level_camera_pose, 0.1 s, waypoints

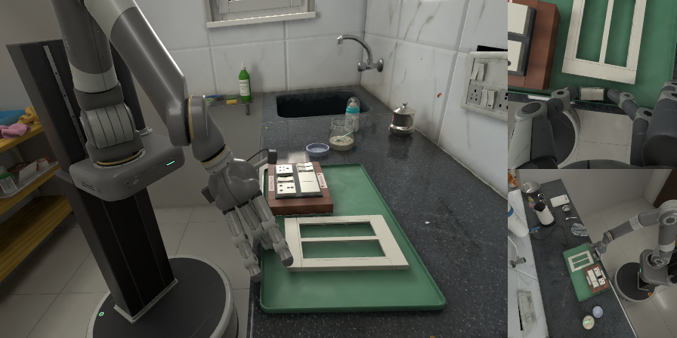R -6 404 491, 44 90 -2, 5 -5 -100, 55, tips 0 -40 176, 30 122 159, 0 38 178, -30 125 157. Base. Camera 444, -4 46 88, 100 9 0
R499601373544590498505495400055t500500500i500500500m500500500r500500500 B500500500

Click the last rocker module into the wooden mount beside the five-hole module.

R499602373544590498505495400028t500510500i500503497m500490500
